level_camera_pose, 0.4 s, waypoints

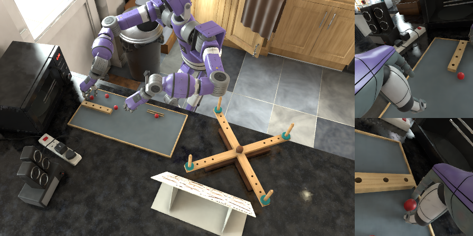R -488 1320 1054, 0 100 0, -86 0 -51, 17, tips 15 25 125, 16 69 126, 6 43 75, -10 40 66. L -215 1180 877, -14 96 25, 86 0 50, 34, tips 15 -13 124, 15 -81 126, 6 -43 74, -10 -40 66. Base. Camera 1345, 1 82 57, 100 -1 0
R378830513500600500414500449017t500500500i500500500m500500500r500500500 L446795469486596525586500550034t500500500i500500500m500500500r500500500 B500500500

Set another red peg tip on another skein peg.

R378830513500600500414500449008t500506500i500495500 Lr500500499
